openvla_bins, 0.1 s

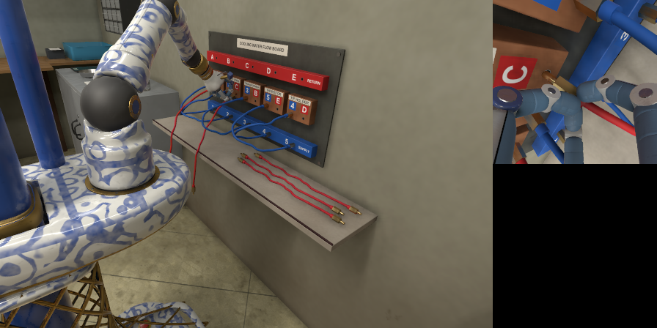R -73 -290 1272, 54 44 72, -61 79 -4, 3, tips 0 -3 128, 12 4 137, -11 5 137. Base. Camera 1314, 4 -89 -46

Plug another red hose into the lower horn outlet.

129 126 127 132 131 124 0 128 128 128 128 128 128 128 128 128 128 128 128
